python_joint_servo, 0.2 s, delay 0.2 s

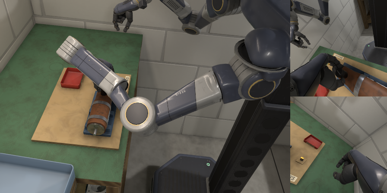R joints 63 48 -58 116 36 -94 22, 482 -287 1056, 6 0 -100, 100 -6 6, 6, tips 15 32 125, 16 62 125, 6 44 75, -10 40 66, -21 39 59. L joints 13 68 -65 56 94 -93 -83, 505 12 986, 1 0 -100, 54 84 1, 32, tips 15 -23 124, 24 -70 125, 6 -70 125, -9 -40 66, -21 -39 59. Torso joints 645. Base. Camera 338 762 1685, 1 -72 -70, -99 -8 8
right.servo_j([1.101, 0.830, -1.012, 2.017, 0.629, -1.633, 0.391])
right.gripper.move(0.006)
right.move_thumb(0.015, 0.032, 0.125)
right.move_index(0.016, 0.062, 0.125)
right.move_middle(0.006, 0.044, 0.075)
right.move_ring(-0.010, 0.040, 0.066)
right.move_little(-0.021, 0.039, 0.059)
left.servo_j([0.222, 1.194, -1.129, 0.978, 1.648, -1.626, -1.445])
left.gripper.move(0.032)
left.move_thumb(0.015, -0.023, 0.124)
left.move_index(0.024, -0.070, 0.125)
left.move_middle(0.006, -0.070, 0.125)
left.move_ring(-0.009, -0.040, 0.066)
left.move_little(-0.021, -0.039, 0.059)
torso.move(0.645)
base.move(0.000, 0.000, 0.000)

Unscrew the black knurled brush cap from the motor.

right.servo_j([1.100, 0.832, -1.009, 2.018, 0.632, -1.635, 0.392])
right.move_little(-0.021, 0.039, 0.060)
left.servo_j([0.134, 1.247, -1.135, 0.836, 1.683, -1.742, -1.666])
left.gripper.move(0.023)
left.move_thumb(0.015, -0.024, 0.124)
left.move_index(0.024, -0.064, 0.125)
left.move_middle(0.006, -0.064, 0.125)
left.move_little(-0.022, -0.039, 0.060)
